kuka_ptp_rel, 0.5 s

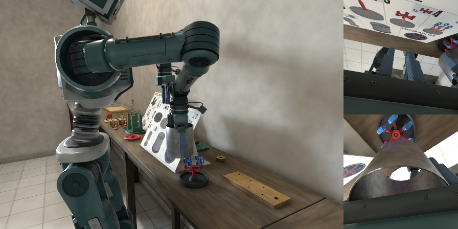R joints 96 33 -117 125 -100 68 -83, 326 -107 155, 0 0 -100, -9 -100 0, 101. L joints 117 44 -111 133 -77 76 -78, 315 140 286, 1 0 -100, 30 -95 1, 25. Torso joints 488. Base. Camera 158 -902 425, 17 97 -19, 98 -18 -2

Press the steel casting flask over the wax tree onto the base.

R: PTP_REL {A1 -2.54, A2 -0.85, A3 0.05, A4 -9.93, A5 1.47, A6 -1.64, A7 -8.76}
R: GRIP(91.1)
